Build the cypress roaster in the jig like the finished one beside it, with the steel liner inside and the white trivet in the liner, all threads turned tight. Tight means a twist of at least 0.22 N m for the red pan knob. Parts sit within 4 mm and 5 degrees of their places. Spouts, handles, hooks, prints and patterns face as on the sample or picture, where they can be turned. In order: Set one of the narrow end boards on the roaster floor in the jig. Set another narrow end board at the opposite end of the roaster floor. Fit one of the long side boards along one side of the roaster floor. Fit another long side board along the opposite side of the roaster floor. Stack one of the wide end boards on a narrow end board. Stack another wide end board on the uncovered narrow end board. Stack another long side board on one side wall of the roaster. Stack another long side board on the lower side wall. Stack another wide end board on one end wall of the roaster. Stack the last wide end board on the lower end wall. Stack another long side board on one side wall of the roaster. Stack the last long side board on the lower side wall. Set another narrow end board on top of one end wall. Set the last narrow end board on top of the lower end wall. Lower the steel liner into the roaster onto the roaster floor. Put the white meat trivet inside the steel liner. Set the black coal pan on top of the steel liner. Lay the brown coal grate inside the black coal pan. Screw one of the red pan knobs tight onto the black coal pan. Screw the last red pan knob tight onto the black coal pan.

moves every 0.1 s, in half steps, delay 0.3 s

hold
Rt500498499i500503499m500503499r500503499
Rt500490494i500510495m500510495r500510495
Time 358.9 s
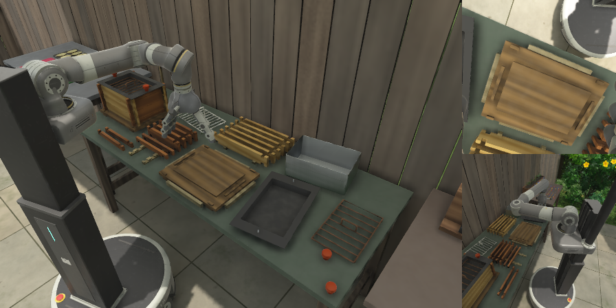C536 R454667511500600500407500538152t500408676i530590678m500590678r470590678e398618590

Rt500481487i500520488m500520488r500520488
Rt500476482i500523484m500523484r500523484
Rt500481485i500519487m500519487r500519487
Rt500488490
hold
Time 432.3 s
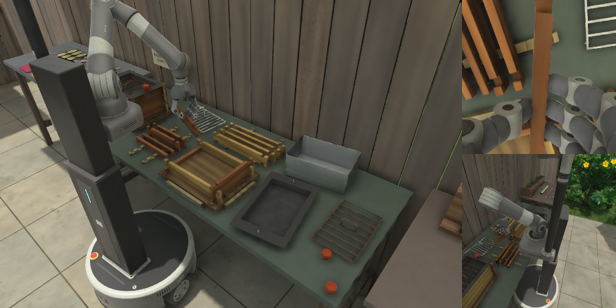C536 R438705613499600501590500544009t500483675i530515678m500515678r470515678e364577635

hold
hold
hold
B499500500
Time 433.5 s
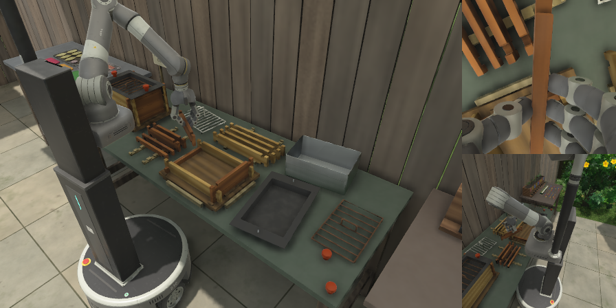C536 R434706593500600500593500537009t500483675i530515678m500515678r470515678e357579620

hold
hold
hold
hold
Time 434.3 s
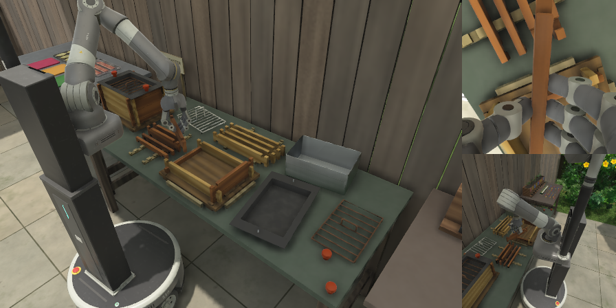C536 R428706586500600500593500537009t500483675i530515678m500515678r470515678e353579614

R503486496500512500500 B500500500
R504476491500526500500
R509484487499542498500
R511500481499554498500
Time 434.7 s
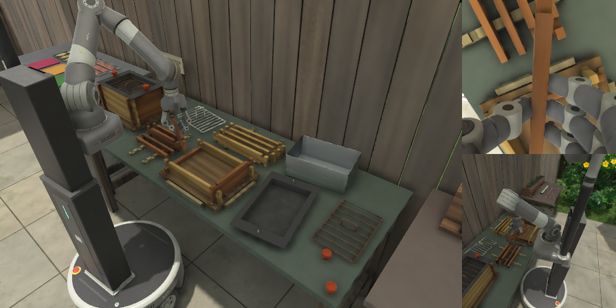C536 R428705586500600500593500536009t500483675i530515678m500515678r470515678e353579614

R515512477501558497500e515542530
R518516473501560497500e522548531
R519518470499562498500e526550529
R518520473499562498500e525550528
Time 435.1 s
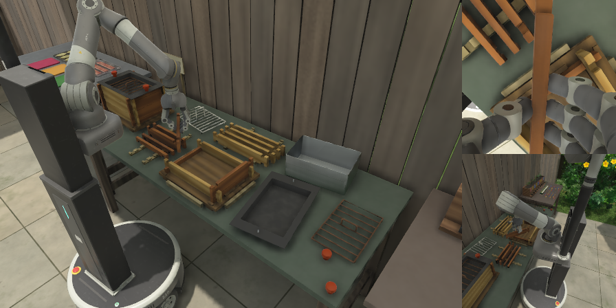C536 R430703582501600500600499502009t500483675i530515678m500515678r470515678e353584619

R515520477499560498500e522550525
R511522481499554498500e518548522
R509528487499540498500e518544518
R506534490499526498500e518536513
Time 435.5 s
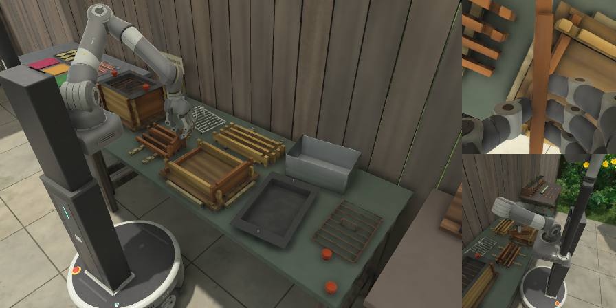C536 R434708576502600498587497451009t500483675i530515678m500515678r470515678e359595625

R502522495499512498500e510522506
R499506498e501506502
Re498502501
hold
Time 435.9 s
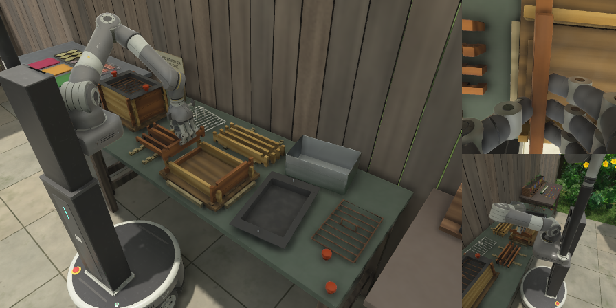C536 R436714573502600497575496433009t500483675i530515678m500515678r470515678e362603628

R500500500
R500504500
R500508500
R500510500
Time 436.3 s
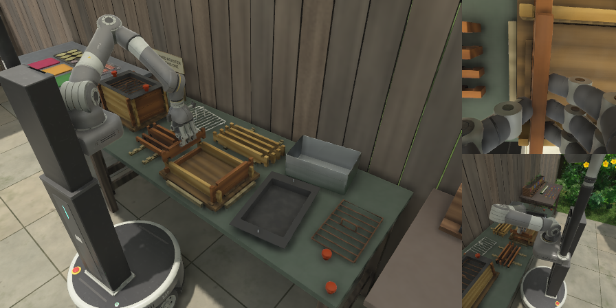C536 R436714573503600497574496433009t500483675i530515678m500515678r470515678e362603628

R500510500
R500508500
R500508500
R500510500
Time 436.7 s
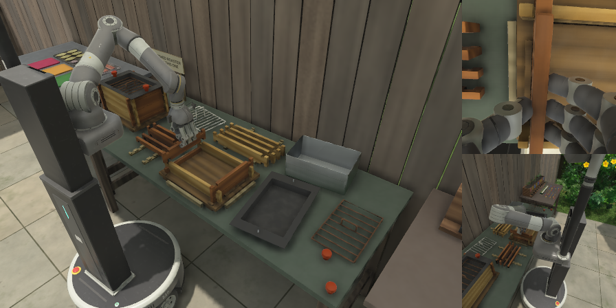C536 R436716573503600497575496434009t500483675i530515678m500515678r470515678e362605629

R500510500
R500508500
R498508501
R498508501
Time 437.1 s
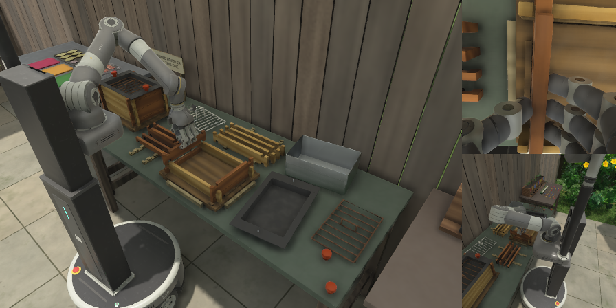C536 R436719573503600497575496434009t500483675i530515678m500515678r470515678e363606629

R500510500t500525488m500484493
R500510500
R500508500
R500508500
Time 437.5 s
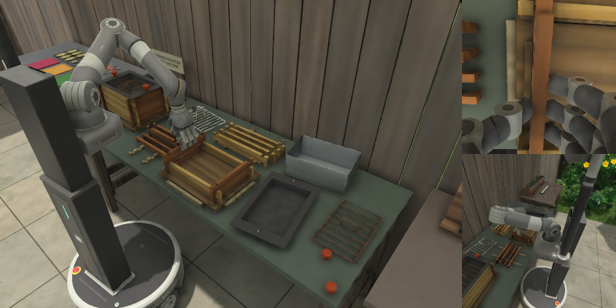C536 R436721574503600497575496434009t500483675i530515678m500515678r470515678e364608630

R500508500
R500508500
hold
hold
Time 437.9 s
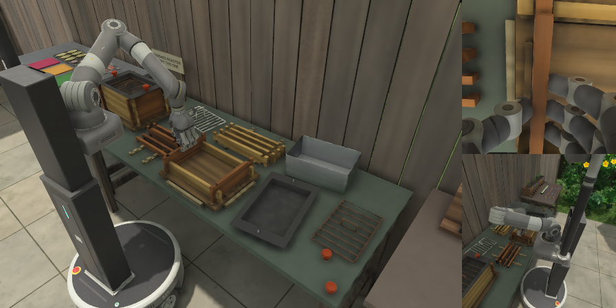C536 R436723574503600497575496434009t500483675i530515678m500515678r470515678e365609630

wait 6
Rt500513495i500493497m500492497r500492497
Rt500501500i500499500m500499500r500499500
Rt500499500i500501500m500501500r500501500
Rt500498500i500503500m500503500r500503500
Rt500497500i500504500m500504500r500504500
hold
